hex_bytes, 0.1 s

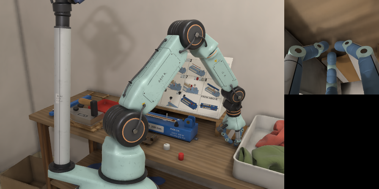R 414 647 1112, 17 98 12, -8 -11 99, 14, tips 0 -15 146, 13 8 146, -13 8 146. Base. Camera 665, 0 35 94, 100 1 0

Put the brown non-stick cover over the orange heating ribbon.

7EA82279E80F80F7C5E78800800800800800800800800800800800800
